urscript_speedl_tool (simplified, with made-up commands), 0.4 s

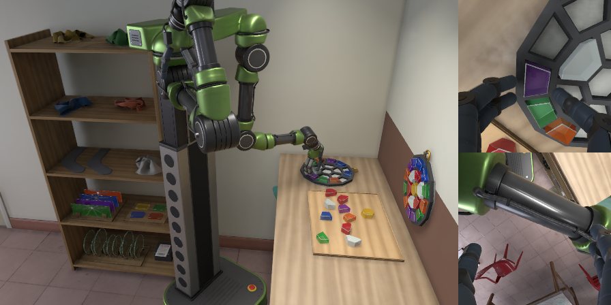R -144 289 1027, 0 100 0, 79 0 -62, 126, tips 0 -75 146, 12 74 147, -12 74 147. L 429 996 1695, 0 100 0, 82 0 57, 42, tips 0 30 146, 12 -29 147, -12 -29 147. Base. Camera 1855, -1 46 89, 100 2 0

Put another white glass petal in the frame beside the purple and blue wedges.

right: speedl(in_tool([0.000, 0.000, 0.000, 0.00, 0.00, 0.00]), a=5)
right: rq_move(0)
right: set_thumb([0.000, 0.000, 0.000])
right: set_index([0.000, 0.000, 0.000])
right: set_middle([0.000, 0.000, 0.000])
left: speedl(in_tool([-0.160, -0.092, -0.036, 0.01, -0.01, 0.10]), a=5)
left: rq_move(160)
left: set_thumb([0.000, 0.000, 0.000])
left: set_index([0.000, 0.000, 0.000])
left: set_middle([0.000, 0.000, 0.000])
set_base([0.000, 0.000, 0.000])
